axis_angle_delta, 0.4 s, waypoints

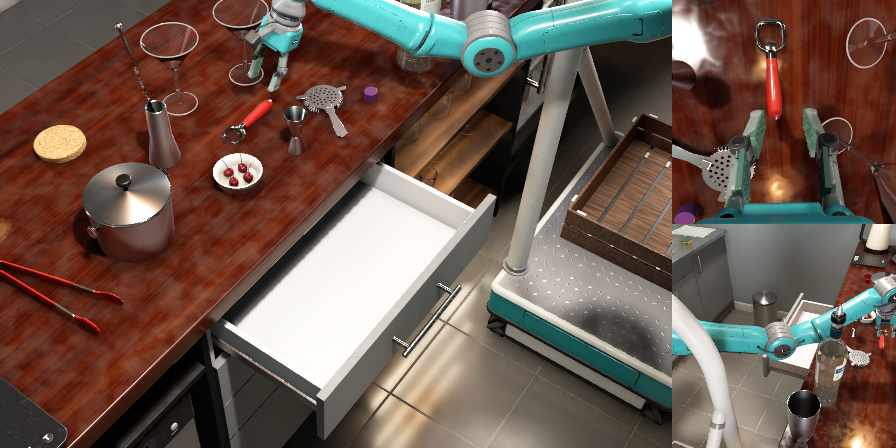R 815 -704 1039, 28 -20 -94, 0 -98 21, 41. Camera 1880 252 2187, -54 -39 -75, -59 81 0

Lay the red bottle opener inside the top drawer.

position: 3.0 0.0 -4.3
